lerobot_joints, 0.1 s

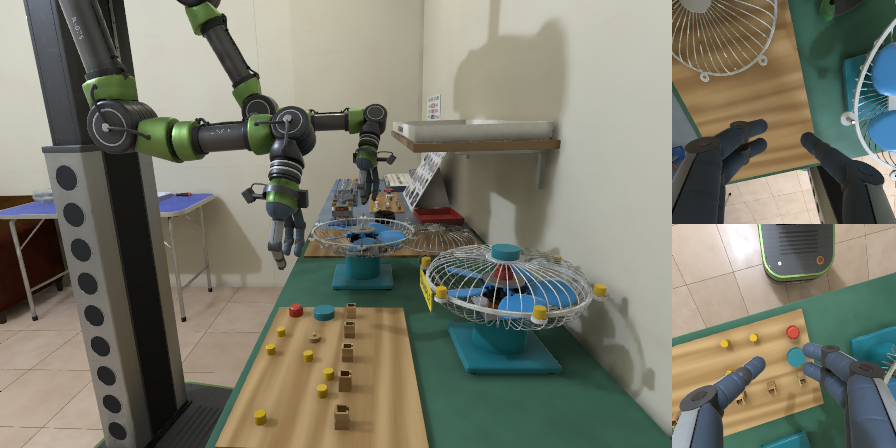R joints -6 5 88 -33 -99 -88, 484 -220 154, -5 12 -99, 1 99 12, 40, tips 0 -29 145, 12 28 147, -12 27 146. L joints 13 19 71 38 -105 72, 557 266 173, 0 0 -100, -18 -98 0, 36, tips 0 27 146, 12 -26 146, -12 -26 147. Torso joints 831. Base. Camera 764 -911 407, -24 94 -25, 97 24 -3
{"right_j1.pos": -6.2, "right_j2.pos": 5.3, "right_j3.pos": 87.8, "right_j4.pos": -33.2, "right_j5.pos": -98.8, "right_j6.pos": -87.8, "right_grip.pos": 31, "right_thumb_x.pos": 0.0, "right_thumb_y.pos": -28.9, "right_thumb_z.pos": 145.1, "right_index_x.pos": 11.5, "right_index_y.pos": 28.2, "right_index_z.pos": 146.6, "right_middle_x.pos": -11.5, "right_middle_y.pos": 27.4, "right_middle_z.pos": 146.4, "left_j1.pos": 13.4, "left_j2.pos": 19.1, "left_j3.pos": 71.4, "left_j4.pos": 37.9, "left_j5.pos": -105.4, "left_j6.pos": 72.1, "left_grip.pos": 28, "left_thumb_x.pos": 0.0, "left_thumb_y.pos": 26.9, "left_thumb_z.pos": 145.8, "left_index_x.pos": 11.5, "left_index_y.pos": -26.1, "left_index_z.pos": 146.3, "left_middle_x.pos": -11.5, "left_middle_y.pos": -25.5, "left_middle_z.pos": 146.7, "t1.pos": 831.1, "forward.pos": 0.0, "left.pos": 0.0, "turn_left.pos": 0.0}

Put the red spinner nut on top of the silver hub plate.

{"right_j1.pos": -9.0, "right_j2.pos": 2.8, "right_j3.pos": 84.6, "right_j4.pos": -32.5, "right_j5.pos": -84.0, "right_j6.pos": -96.5, "right_grip.pos": 32, "right_thumb_x.pos": 0.0, "right_thumb_y.pos": -29.1, "right_thumb_z.pos": 145.1, "right_index_x.pos": 11.5, "right_index_y.pos": 28.2, "right_index_z.pos": 146.7, "right_middle_x.pos": -11.5, "right_middle_y.pos": 27.3, "right_middle_z.pos": 146.4, "left_j1.pos": 13.3, "left_j2.pos": 19.2, "left_j3.pos": 71.4, "left_j4.pos": 37.9, "left_j5.pos": -105.4, "left_j6.pos": 72.0, "left_grip.pos": 28, "left_thumb_x.pos": 0.0, "left_thumb_y.pos": 27.4, "left_thumb_z.pos": 145.7, "left_index_x.pos": 11.5, "left_index_y.pos": -25.4, "left_index_z.pos": 146.4, "left_middle_x.pos": -11.5, "left_middle_y.pos": -25.0, "left_middle_z.pos": 146.5, "t1.pos": 831.1, "forward.pos": -0.1, "left.pos": 0.0, "turn_left.pos": 0.0}
